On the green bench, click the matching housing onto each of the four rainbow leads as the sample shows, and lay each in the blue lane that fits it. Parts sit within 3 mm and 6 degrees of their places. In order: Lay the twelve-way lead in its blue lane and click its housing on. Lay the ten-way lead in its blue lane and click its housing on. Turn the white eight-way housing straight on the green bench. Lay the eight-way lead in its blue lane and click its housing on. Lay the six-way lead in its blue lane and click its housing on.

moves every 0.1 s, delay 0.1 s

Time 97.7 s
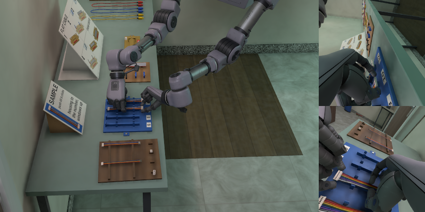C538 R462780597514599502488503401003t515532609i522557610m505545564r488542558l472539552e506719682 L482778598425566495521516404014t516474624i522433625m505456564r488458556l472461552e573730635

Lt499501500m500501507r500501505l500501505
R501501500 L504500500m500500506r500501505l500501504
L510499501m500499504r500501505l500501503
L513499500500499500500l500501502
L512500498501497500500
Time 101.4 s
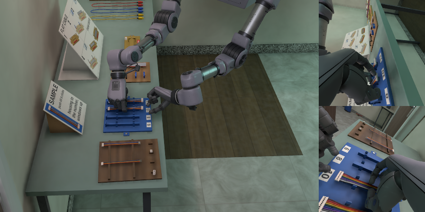C538 R463781597514599502488504401003t515532608i522557610m505545564r488542558l472539552e507720682 L491774593427567487534519408016t515475624i522432626m505457574r489460566l473462559e581737638

L522488479500498500500t500499501i500502500m500500501r500500501l500501500
Rt500499500i500502500 L526493474500498500500t501500500r500500501l500501500
R500499500t500498500i500503500m500500502r500500501l500500501 L529497470499498500500t501496499i500504499m500500498r500500499l500500499
R500497500t500495500i501507500m500499505r500499504l500499504 L528498469499497500500t500501500i500499500m500499500r500501500l500499500
R500490500t500495500i501507500m500500506r500499505l500498505 L527499470500497500500t500500501m500500501r500501500
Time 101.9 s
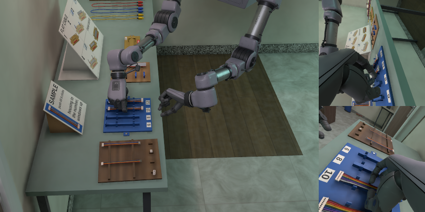C538 R463780597514599502488503401006t515531608i522559610m505545565r488542558l472539553e507720682 L504769580427567484537518409009t516472623i522438625m505456573r489460565l473463559e590738631

R502482499500499500500t500501500i500501500m500500506r500499506l500499505 L525499472500498500500r500500501l500500501
R511479494500495500500i500499500m500500505l500499504 L522499476499498500500
R521482490499491500500t500503500r500499503 L519499480499498500500
R526488488499489500500 L515500484500498500500
R524495489500490499500r500500501 L511500488
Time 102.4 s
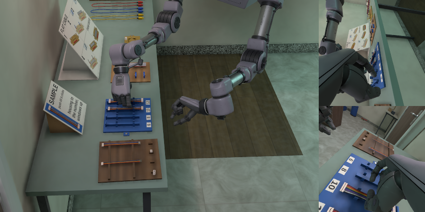C538 R470772594513599502497502400008t515530608i522563610m505544574r489540565l473537559e510720681 L516769566428567481541518410012t515473625i522435625m505457575r489460566l473462560e599735622

R517498491500492499500 L506499492
R511499494500495500500 L504499495
hold
R502500499
hold
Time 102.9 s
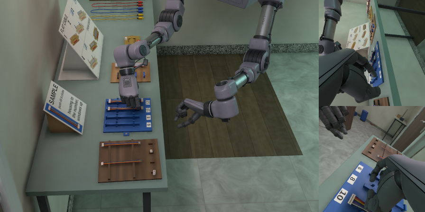C538 R476771590513599503507502400008t515530608i522563610m505544574r489540566l473537559e512717678 L519768563428567480541518411012t515473625i522435625m505457575r489460566l473462560e601733619

hold
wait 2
B502502499
B508509496
B516519491
R500499497499499500500 B524528486
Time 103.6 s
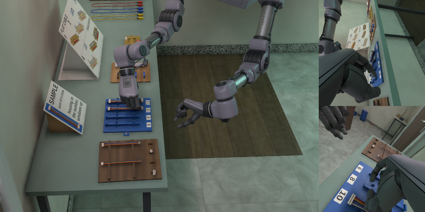C538 R476771590513599503507503400008t515530608i522563610m505544574r489540566l473537559e512717676 L518769563428567481541518411012t515473625i522435625m505457575r489460566l473462560e600733617

B531536482
R500499498500500500500 B536542480
B539546478
B541549476
B541548476
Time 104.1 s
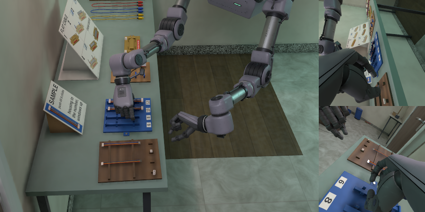C538 R471771571513599502500502400008t515530608i522563610m505544574r489540566l473537559e513717656 L512769541427567486535518408012t515473625i522435625m505457575r489460566l473462560e597733590

B541548476
B538544478
B532538481
B526530485
B518522490
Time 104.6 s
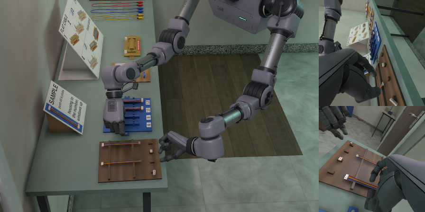C538 R464770548514599501492502400008t515530608i522563610m505544574r489540566l473537559e513717630 L502768515426567492527518405012t515473625i522435625m505457575r489460566l473462560e591733558

B511513494
hold
hold
hold
hold
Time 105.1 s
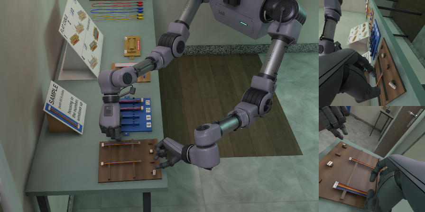C538 R462770543514599500490502401008t515530608i522563610m505544574r489540566l473537559e512717623 L499768509426567493525518405012t515473625i522435625m505457575r489460566l473462560e589733549

hold
hold
hold
hold
Lt500503500i501496501
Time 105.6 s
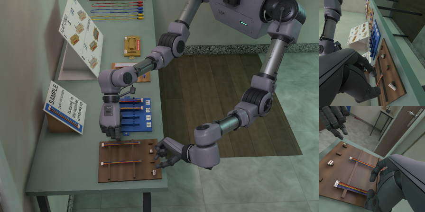C538 R462771544514599501490502401008t515530608i522563610m505544574r489540566l473537559e512717624 L499769510426567493525518405012t515473625i522435625m505457575r489460566l473462560e589733550

Lt499513502i501485503
Lt500523502i503471502
Lt500532499i503469499
Lt501525497
Lt500517497i501488497
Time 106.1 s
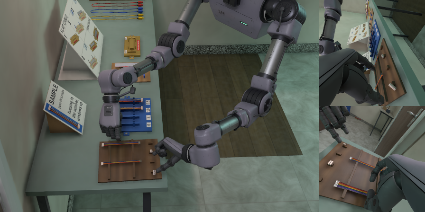C538 R462771543514599501490502401008t515530608i522563610m505544574r489540566l473537559e512717624 L499769509426567493525518405048t515495627i525407628m505457575r489460566l473462560e589733550

Lt500508498
Lt500504499
Lt500498501i500502501
L500500500501499499500t500494501i499506501
Lt500490501i499510501
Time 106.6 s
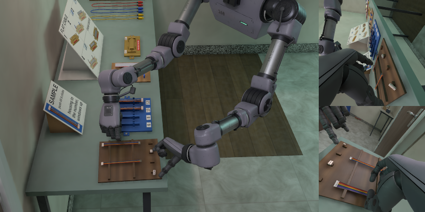C538 R462771543514599501490502401008t515530608i522563610m505544574r489540566l473537559e512717624 L499769509426567493525518405070t515511623i526396625m505457575r489460566l473462560e589733550

L499500500502497498500t500489501i499510500
L499500499504495497500t500490501
L499500499506493495500t500494500i500506497
L499500498508490492500i500507493
L498501498510488491500t500499496i500509488
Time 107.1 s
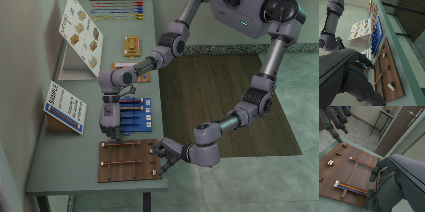C538 R462771543514599501490502401008t515530608i522563610m505544574r489540566l473537559e512717624 L499769509430571492533522408048t515496626i524410626m505457575r489460566l473462560e589734550

L498501498510488491500t500495492i500509486
L498500498510488491500t500492489i499509491
L497500497510488491500t500491486i499509496
L497501497510488491500t500490490i499510499
L498501497510487491500t500490495i499511500
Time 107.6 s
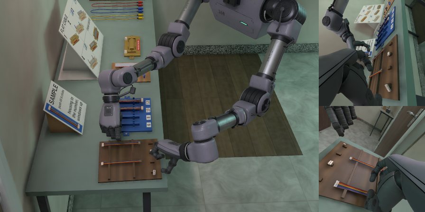C538 R462771543514599501490502401008t515530608i522563610m505544574r489540566l473537559e512717624 L498770508445583493556530423031t515488614i523426610m505457575r489460566l473462560e587734552

L498501498510487491500t500489499i500505500
L498501498510488491500t500490500i500505500
L497501497510488491500t500496500i500502499m500500499
L498501496510488491500t500501499i500504498m500500498r500500498l500500499
L498501497510488491500t500504500i500501500m500500499r500500499l500499500
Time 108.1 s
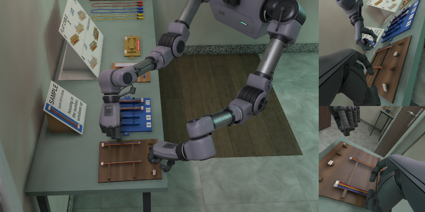C538 R462771543514599501490502401008t515530608i522563610m505544574r489540566l473537559e512717624 L497771506462592499578532445012t516473609i522436610m505457575r489460566l473462560e584733553

L498501497510488491500t500499500r500500501l500500501
L498501497510487491500t500496500m500500501r500500501l500500501
L498501497510487491500t500495500
L498501497510488491500t500499499i500501499
L498501497510488491500t501497499i500504499m500500498r500500498l500500498
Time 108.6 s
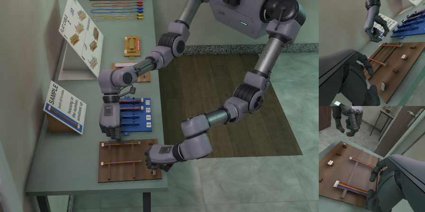C538 R462771543514599501490502401008t515530608i522563610m505544574r489540566l473537559e512717624 L497771505477597510592525471010t515472609i522437610m505457574r489460566l473462560e581731552

L498502497510488491500t500499500i500501500m500500501r500500499l500500499
L498502497510488491500t500499500i500501500m500500501
L499502497510488491500t499499500i500498500m500500501r500500501l500500501
L499502497510488491500t500499500i500498500
L499502498509488490500
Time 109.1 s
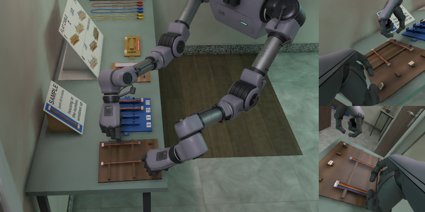C538 R462771543514599501490502401008t515530608i522563610m505544574r489540566l473537559e512717624 L496772504489596526599512497007t516470608i522439609m505457575r489460565l473462559e576726551

L498502498509488491500
L498502498510488491500
L499502497509490492500
L499503498507492493500
L500505499505494495500
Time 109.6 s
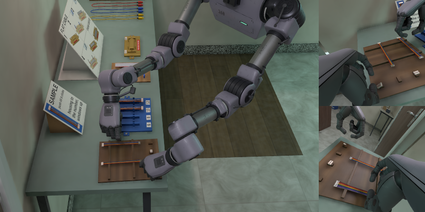C538 R462771543514599501490502401008t515530608i522563610m505544574r489540566l473537559e512717624 L496773504498591542598494519008t516470608i522437609m505457574r489460566l473462560e571720549

L499509501502496498500
L499514504
L500515506500500500500
L500512506
L500506503
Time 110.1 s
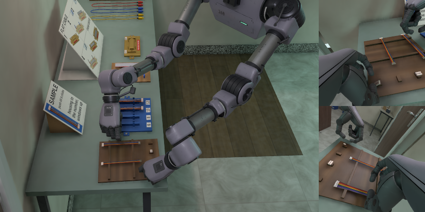C538 R462771544514599501490502401008t515530608i522563610m505544574r489540566l473537559e512717624 L496779505499589546596488524008t516470608i522437609m505457574r489460566l473462560e569718549

L500502501
hold
hold
L499502501
L500504502
L500505503
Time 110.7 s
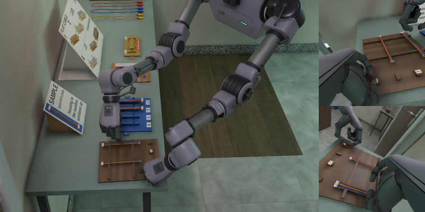C538 R462771543514599501490502401008t515530608i522563610m505544574r489540566l473537559e512717624 L496781506499589546596488524008t516470608i522437609m505457574r489460566l473462560e569719550

L500505502
hold
hold
hold
Lt500496500i500503500
Lt500495500i500505500
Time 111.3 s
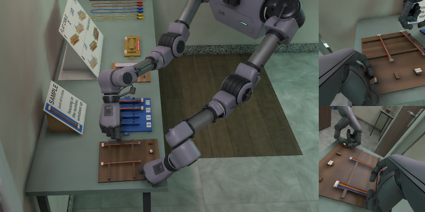C538 R462771543514599501490502401008t515530608i522563610m505544574r489540566l473537559e512717624 L496782507499589546596488524008t516470608i522437609m505457574r489460566l473462560e569719550

hold
Lt500497500i500505500
Lt500498500i500505500
Lt500498500i500505500
Lt500497500i500505500
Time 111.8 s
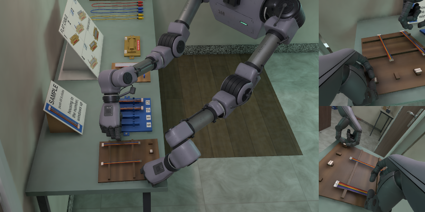C538 R462771543514599501490502401008t515530608i522563610m505544574r489540566l473537559e512717624 L496782507499589546596488524000t516464608i522445609m505457574r489460566l473462560e569719550

Lt500501500i500501500
Lt501498498i500502498m500500498r500500499l500500499
Lt501497497i500503497m500500497r500500497l500500497
Lt501495498i500504498m500500497
Li500503499m500500497r500500497
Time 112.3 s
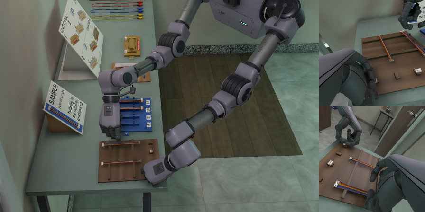C538 R462771543514599501490502401008t515530608i522563610m505544574r489540566l473537559e512717624 L496782506499589546596488524000t516464608i521447608m505456572r489460564l473462558e569719550

Lm500500497r500500497l500500498
Lm500500497l500500498
Lm500500497r500500497l500500498
Lm500500497r500499497l500500498
hold
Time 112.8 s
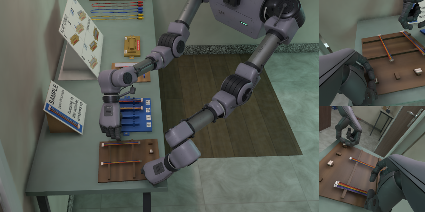C538 R462771543514599501490502401008t515530608i522563610m505544574r489540566l473537559e512717624 L496782506499589546596488524000t515464608i521447609m505456568r489460560l473462555e569719550

Lm500499498l500499498
Lm500499498r500499499
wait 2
L500497501
L500494501498500499500
L499495501493500499500
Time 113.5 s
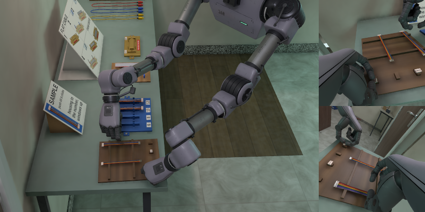C538 R462771543514599501490502401008t515530608i522563610m505544574r489540566l473537559e512717624 L496782507499589546596488524000t515464608i521447609m505455564r488458557l473461553e569720550

L498497502489500499500
L499498504486500499500
L498498505483500499500
L498499504483500499500
L498499504483500499500
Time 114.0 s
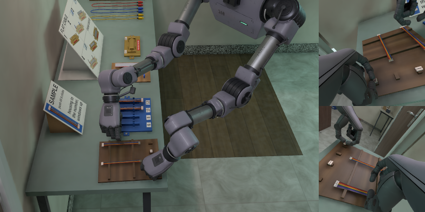C538 R462771543514599501490502401008t515530608i522563610m505544574r489540566l473537559e512717624 L495780507501597525596492527000t515464608i521447609m505455564r488458557l473461553e572730560

L499499503486500498500
L499499503489500499500
L499501502492500499500
L500503501495500499500
hold
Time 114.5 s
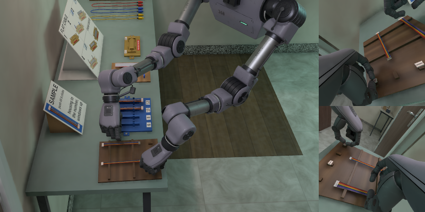C538 R462771543514599501490502401008t515530608i522563610m505544574r489540566l473537559e512717624 L495780508503600502596497528000t515464608i521447609m505455564r488458557l473461553e572736570

hold
L500500500
hold
hold
hold
L499501500498504500500
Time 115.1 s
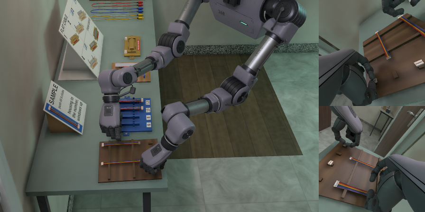C538 R462771543514599501490502401008t515530608i522563610m505544574r489540566l473537559e512717624 L495780508503600500596497528000t515464608i521447609m505455564r488458557l473461553e572736571

L499501501496510500500
L499502501495511500500
hold
L500502500500502500500
L500502500
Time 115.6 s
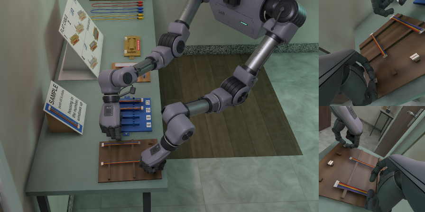C538 R462771543514599501490502401008t515530608i522563610m505544574r489540566l473537559e512717624 L494781508503600494599498516000t515464608i521447609m505455564r488458557l473461553e572736571

L500501500500500500500
L500500500500500500500
hold
L500500500
hold
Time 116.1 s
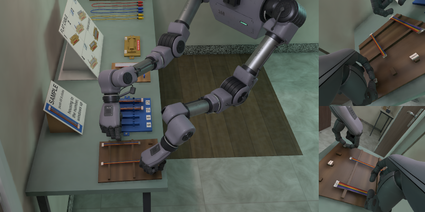C538 R462771543514599501490502401008t515530608i522563610m505544574r489540566l473537559e512717624 L494781508503600495599498516000t515464608i521447609m505455564r488458557l473461553e572736570

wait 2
Li500503499l500499499
Lt500498499i500501499
Lt500501500i500500499l500501500
Li500499500l500501501
hold
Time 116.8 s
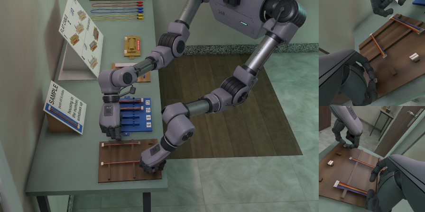C538 R462771543514599501490502401008t515530608i522563610m505544574r489540566l473537559e512717624 L494781508503600495599498516000t515464608i521447609m505455564r488458557l472461552e572736570

Lt500502500i500498501m500500501
Lt500505500i501493500m500501505r500501504l500501503
Lt500507500i501491500m500500506r500501505l500501505
Lt500504500m500500506r500502506l500501505
Lm500500505r500501505l500500504
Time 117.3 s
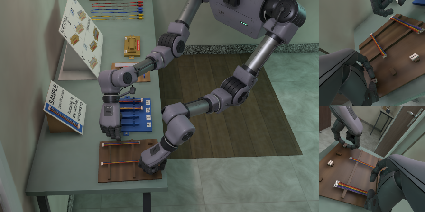C538 R462771543514599501490502401008t515530608i522563610m505544574r489540566l473537559e512717624 L494781508503600495599498516005t515468608i522440609m505456569r489459560l473462555e572736570

hold
Lr500500502
L500499500m500500501
L500495500
L500489500
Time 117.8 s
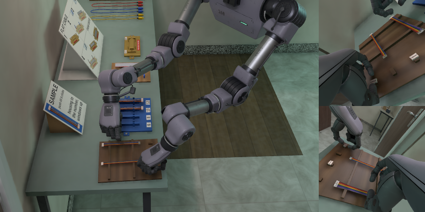C538 R462771543514599501490502401008t515530608i522563610m505544574r489540566l473537559e512717624 L494781508503600495599498516008t515470608i522437609m505456574r489460566l473462559e572736570

L500482500
L500478500
L500480500
L500485500
L500492500
